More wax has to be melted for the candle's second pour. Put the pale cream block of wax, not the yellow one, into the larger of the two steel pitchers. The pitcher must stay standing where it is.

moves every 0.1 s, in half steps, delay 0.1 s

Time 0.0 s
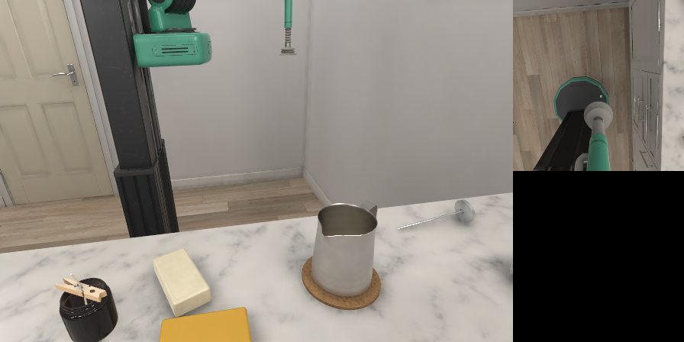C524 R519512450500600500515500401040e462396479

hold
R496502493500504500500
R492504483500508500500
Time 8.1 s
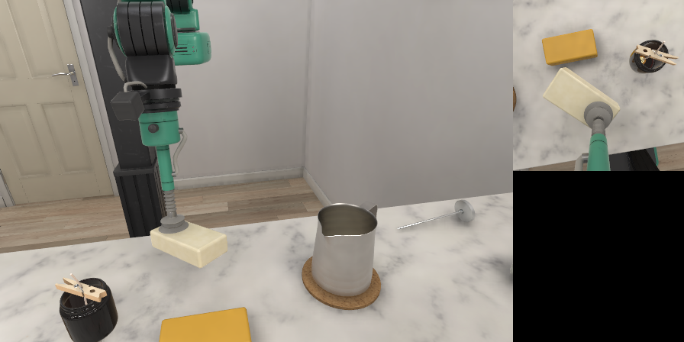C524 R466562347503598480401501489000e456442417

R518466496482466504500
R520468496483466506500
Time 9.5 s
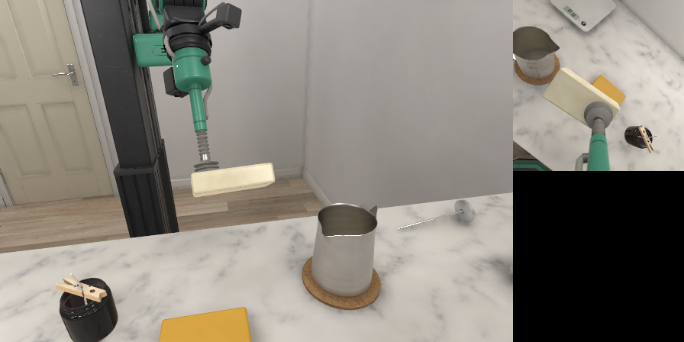C524 R482541345515582445445461426000e460424429

R532480495481470514500
R534480495479470515500
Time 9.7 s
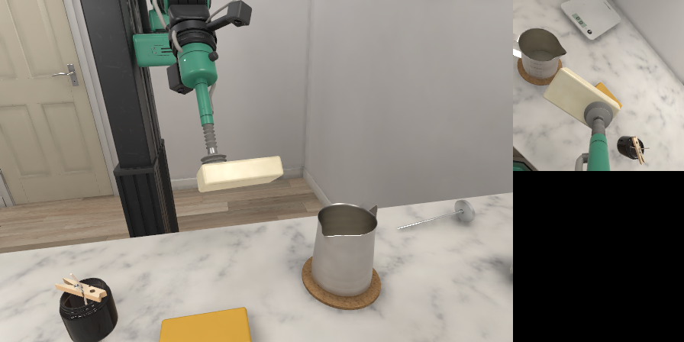C524 R485538345518579441455453424000e461423431

R534480495479472515500
R534482495479472515500
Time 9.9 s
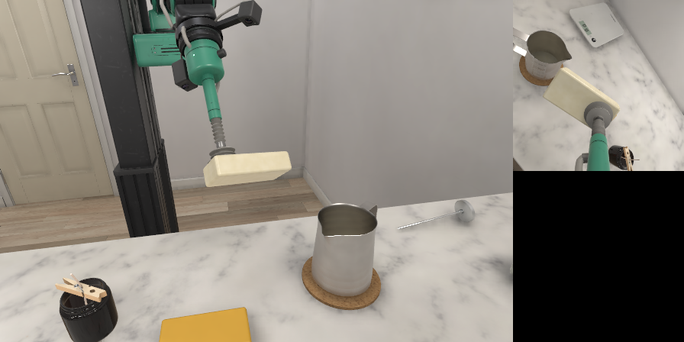C524 R488536345520575436466444424000e462423432

R536482495479472515500
R536484495479472515500
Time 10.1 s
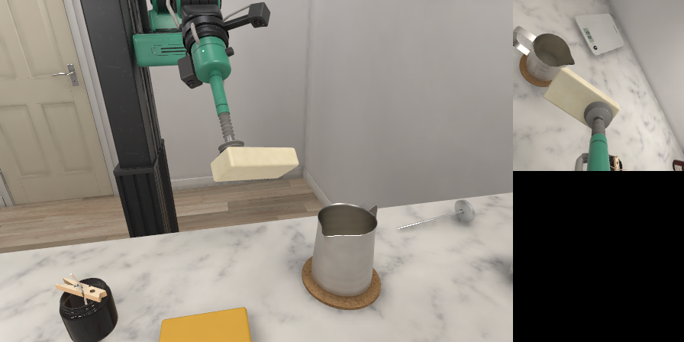C524 R492534345523571433477437426000e463422432

R536484495479472515500
R538486494479474515500
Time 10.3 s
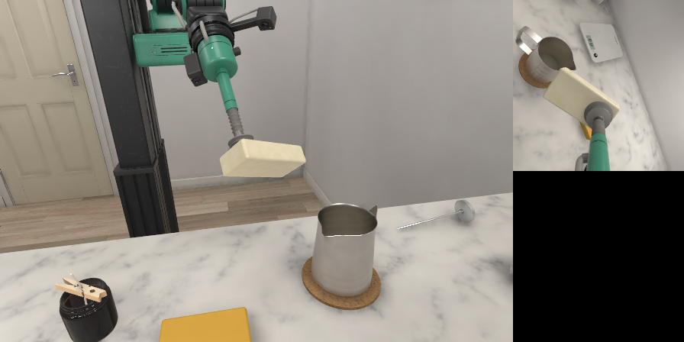C524 R495532344526567430489430429000e464423433

R538486494477474517500
R538486494475474518500
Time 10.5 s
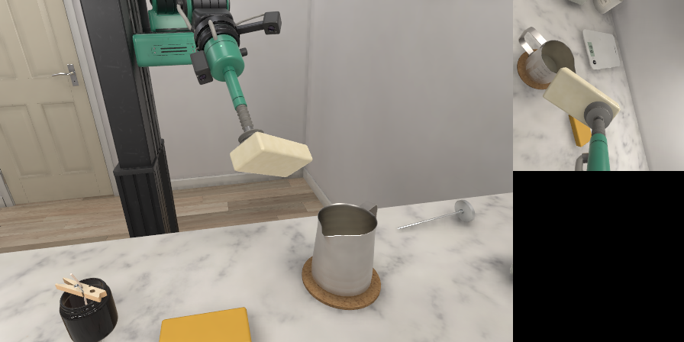C524 R499531344528562427500424435000e465423433

R538488494475476518500
R538490494475476518500
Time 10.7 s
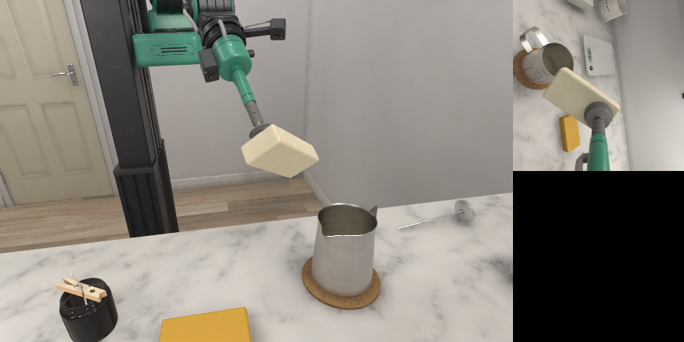C524 R503529344531557424510419443000e467424433

R538490494475478518500
R540492496475478518500
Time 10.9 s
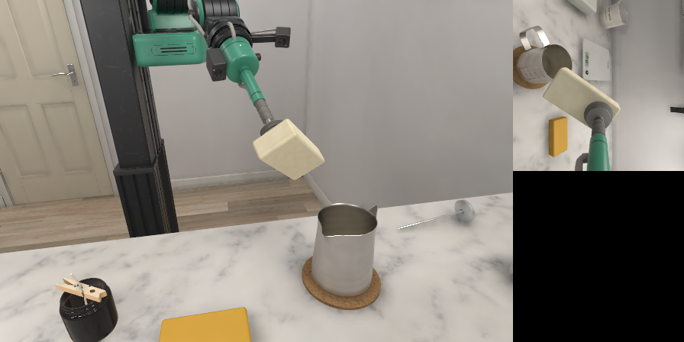C524 R506528343534552422520415452000e468425433

R540494496475478518500
R540494494473478518500
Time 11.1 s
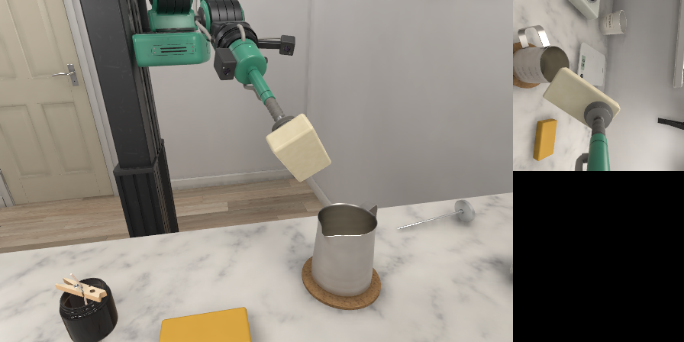C524 R510527343537548420530413462000e470427432

R540496494473480518500
R542498495473480518500
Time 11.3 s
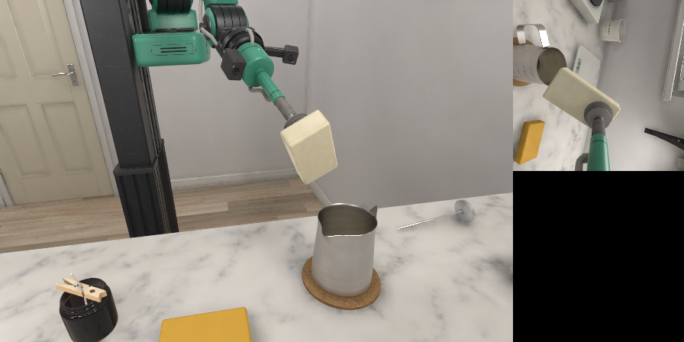C524 R514527343540542419538412473000e472430431

R542498495472482520500
R542500495472482520500
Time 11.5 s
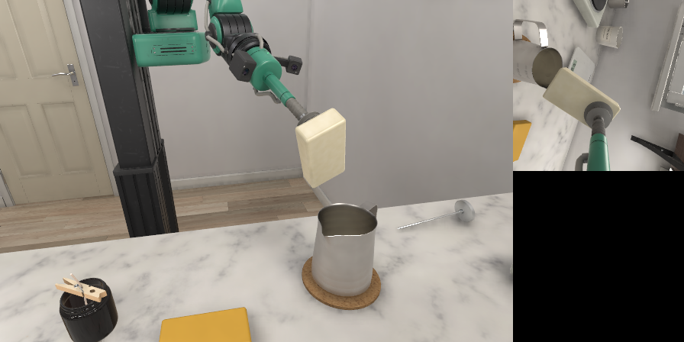C524 R518526343543537417546412485000e474432431

R542504493471484518500
R540508494471484518500
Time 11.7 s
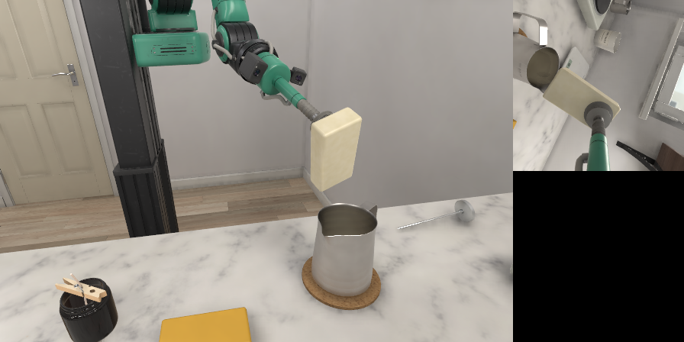C524 R522526342545531416553415497000e476436430

R538510496471486518500
R536512497473488516500
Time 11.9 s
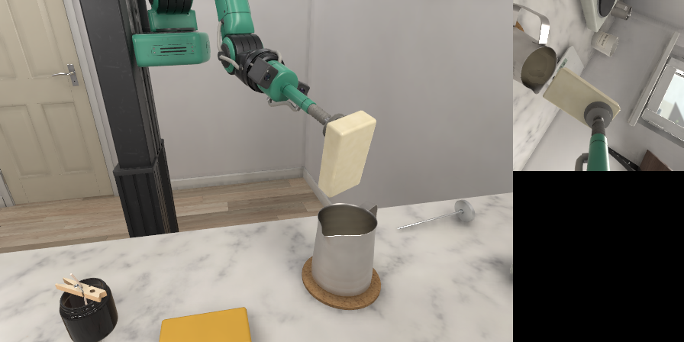C524 R525527342547527416557418506000e477438429

R528518496480492512500
R518520496488494509500
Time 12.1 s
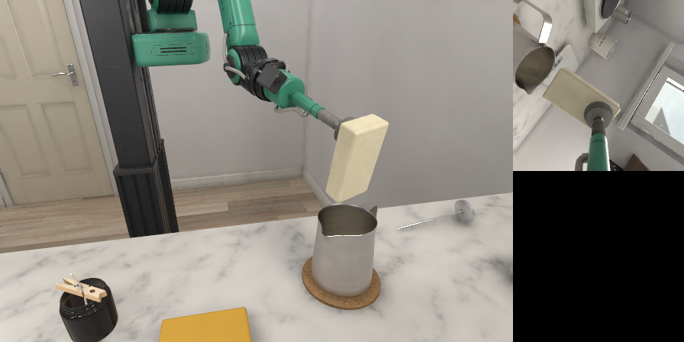C524 R529529342549521416562423517000e480444428

hold
R504506497
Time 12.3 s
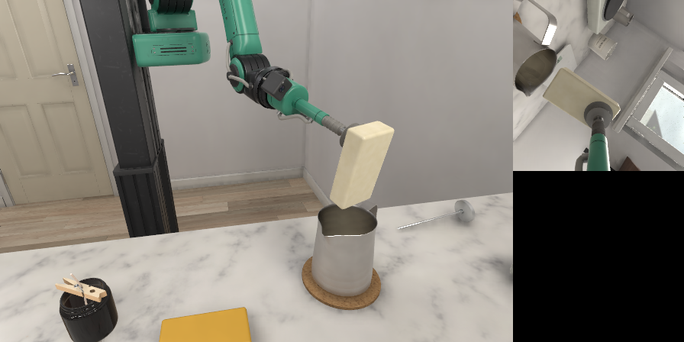C524 R530531342550520416563425520000e480446427

hold
hold
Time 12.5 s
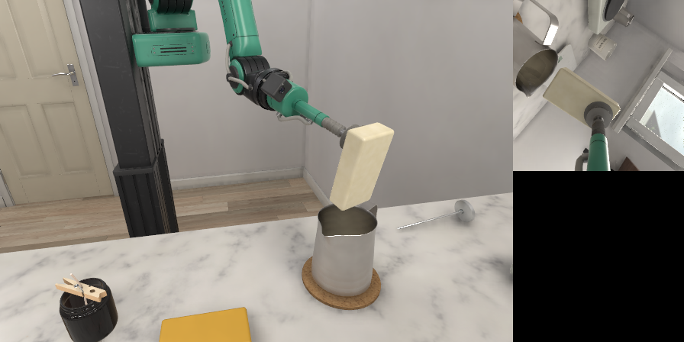C524 R530531342550520416563425520000e480446427

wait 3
R504502497
hold
hold
R503510495
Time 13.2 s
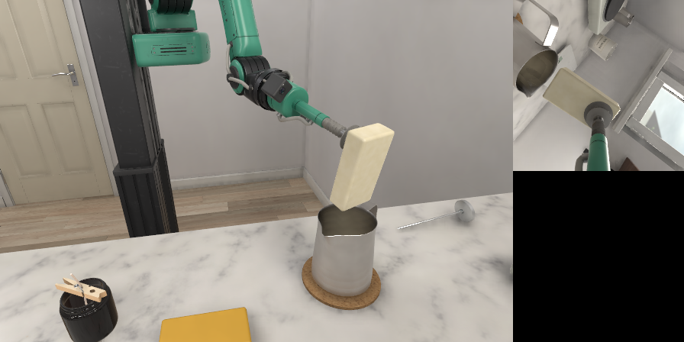C524 R530531342550520416563425520000e480446427

R503520493
R501536494
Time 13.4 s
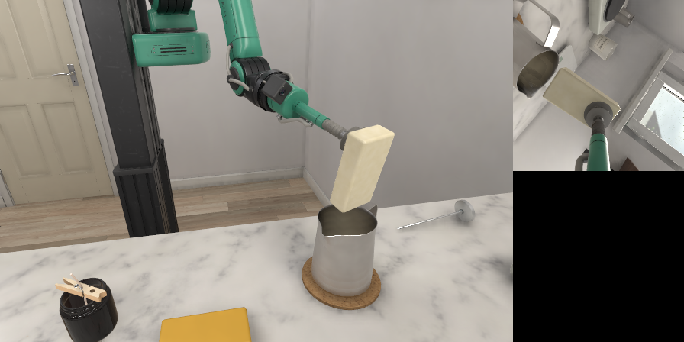C524 R530533341550520416563425520000e480448426

R500548498
R498558502
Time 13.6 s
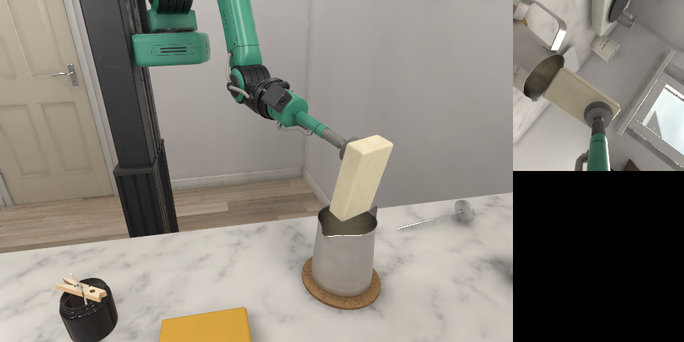C524 R530537341550520416563425520000e481452425

R499558504
R499556504
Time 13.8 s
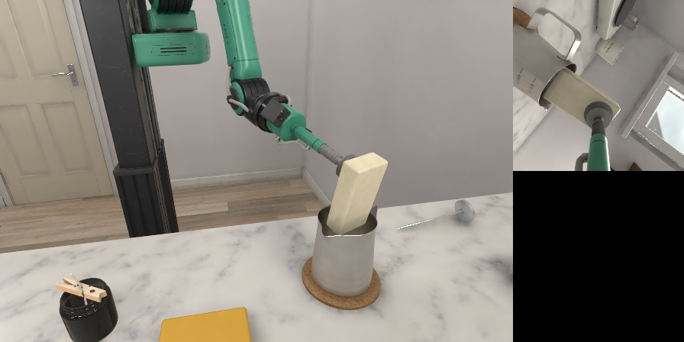C524 R529543342550520416563425520000e481457424

R499554504
R501548504
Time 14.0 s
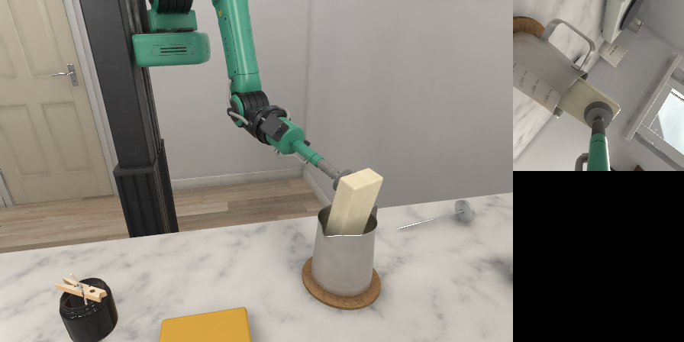C524 R529549342550520416563425520000e482463424

R500542502
R500534502
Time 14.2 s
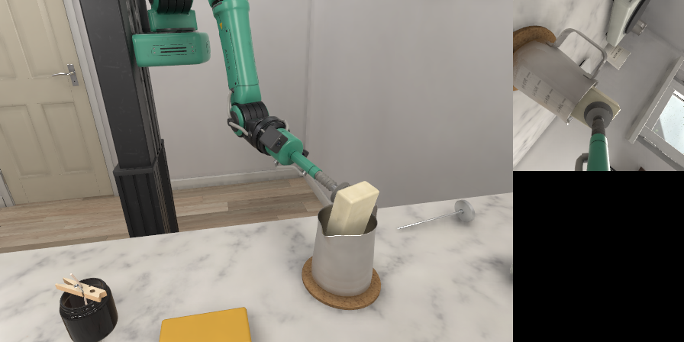C524 R529554343550520416563425520000e482467423

R500526500
R502520500
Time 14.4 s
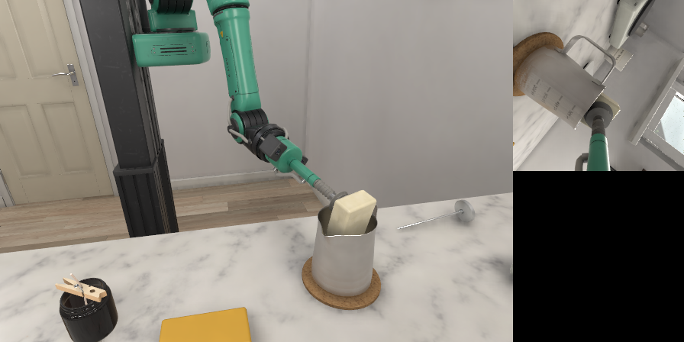C524 R529556343550520416563425520000e482469423

R502516500
R504510499
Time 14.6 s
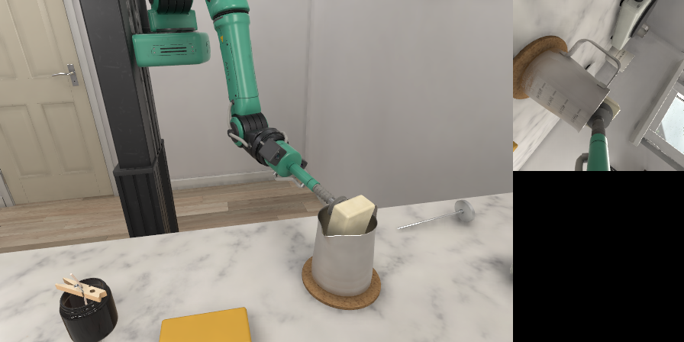C524 R528558343550520416563425520000e482471423

hold
hold
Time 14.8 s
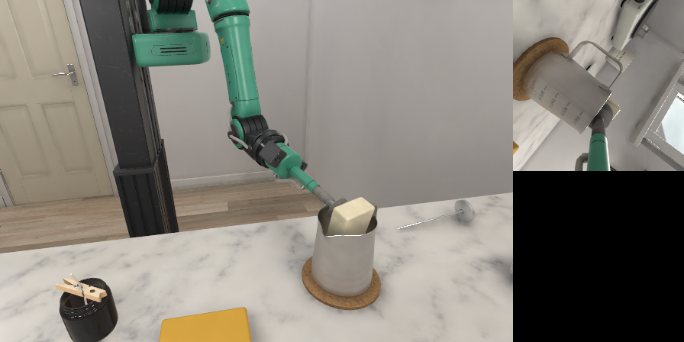C524 R528558343550520416563425520000e482471423

R502502498
hold
hold
R502502498
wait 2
R502502500500500500530
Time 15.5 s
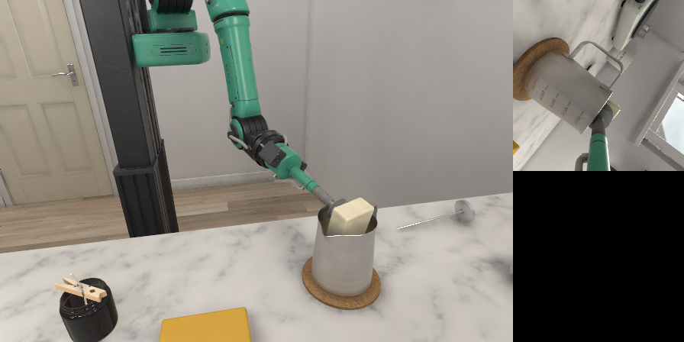C524 R528558343550520416563425520000e482471423

R500502502
R500502502
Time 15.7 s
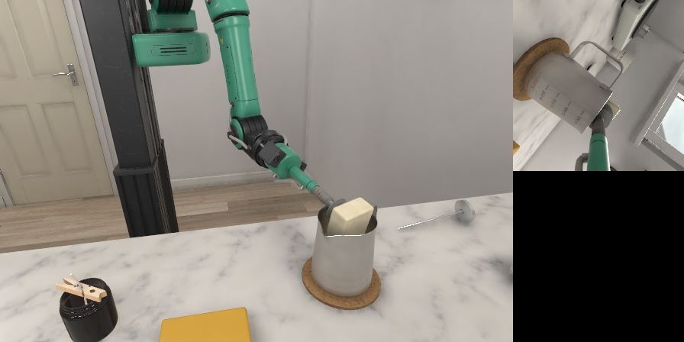C524 R528559344550520416563425520000e482471423

R500498502
R499490504
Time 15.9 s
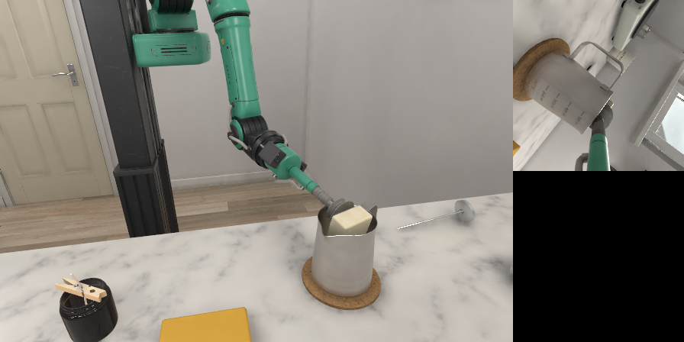C524 R529559343550520416563425519040e482470423

R494474509
R494458511
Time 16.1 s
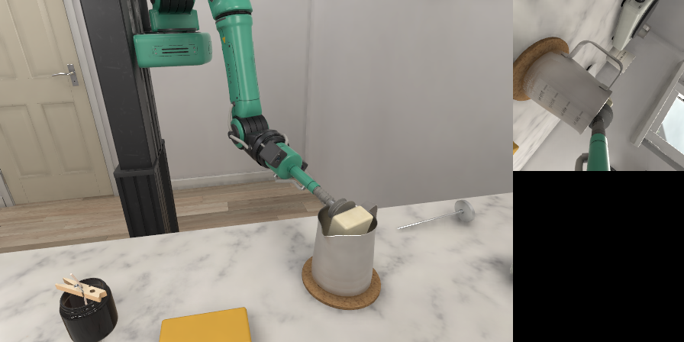C524 R528557343550520416563425519040e482467423

R493444514
R487432525
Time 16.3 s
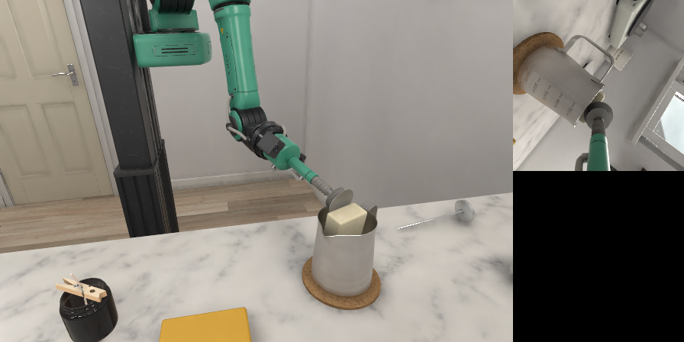C524 R528551345550520416563425520040e481462424

R476428540
R468430554
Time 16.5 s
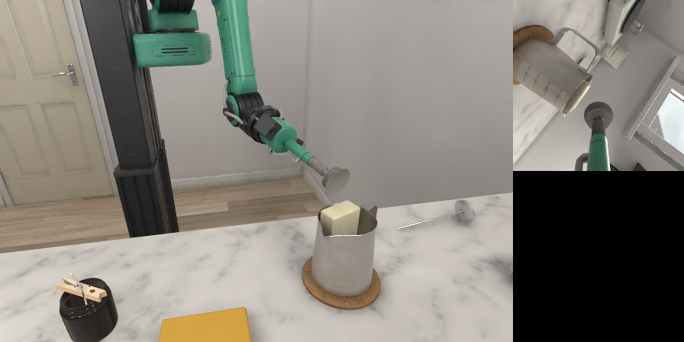C524 R525544349550520416563425519040e480453426

R464440561
R465452558
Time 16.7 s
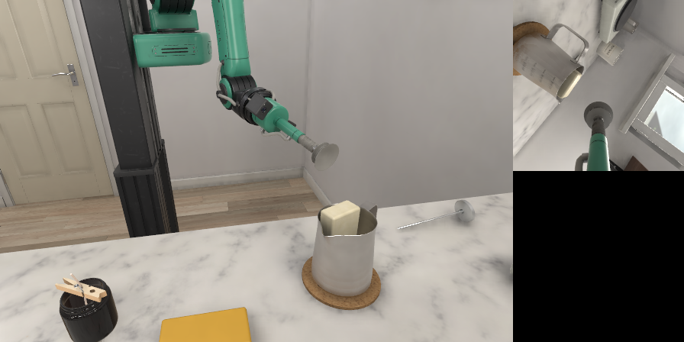C524 R521537355550520416563425519040e479446429

R471462549
R480476533
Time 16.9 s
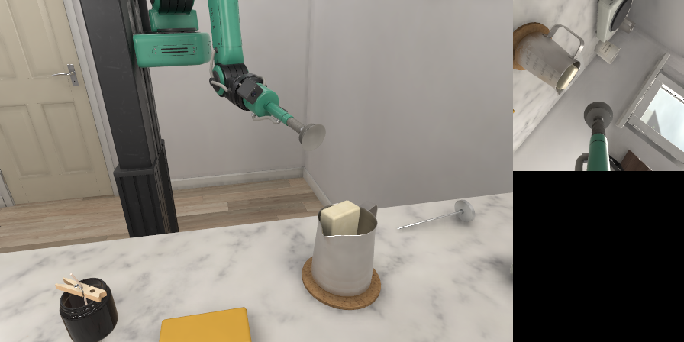C524 R518533361550520416563425519040e477441431

R488486521
Re507492494
